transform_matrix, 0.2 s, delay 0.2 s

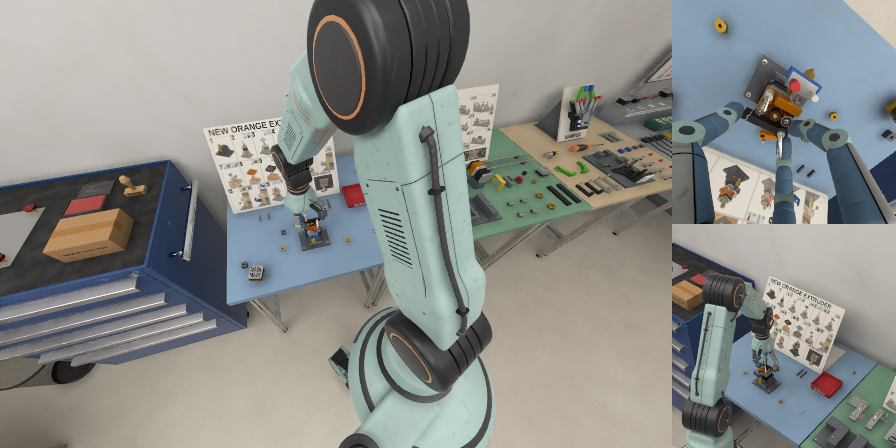R 418 -25 98, 1 0 -100, 38 92 0, 39, tips 0 -57 147, 11 7 147, -11 6 147. Base. Camera 28 164 678, 45 -36 -82, -63 -77 0
matrix: -0.925 0.381 0.007 0.418 0.381 0.925 -0.001 -0.025 -0.007 0.002 -1.000 0.098; gripper: 0.039; thumb: 0.000 -0.057 0.147; index: 0.011 0.007 0.147; middle: -0.011 0.006 0.147
base: 0.000 0.000 0.000

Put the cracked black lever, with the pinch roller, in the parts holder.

gripper: 0.023; thumb: 0.000 -0.052 0.146; index: 0.009 0.005 0.147; middle: -0.009 0.005 0.147
